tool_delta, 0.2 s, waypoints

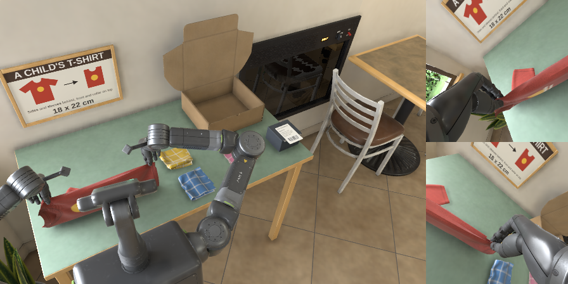R -197 967 848, 3 100 -6, -49 7 87, 0, tips 15 38 125, 21 51 126, 4 50 125, -13 47 122, -28 49 110. L -511 966 668, 3 100 -6, 50 -6 -86, 0, tips 15 -39 125, 22 -52 126, 4 -52 125, -13 -47 122, -27 -49 110. Base. Camera 1157, 3 71 70, 100 -4 0

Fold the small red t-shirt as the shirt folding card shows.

R500514500504500500500t502519493i499490496m500495498r500500500l500500500 L500486500495501500500t502477491i498513495m500505498r500500500l500500500 B500500500
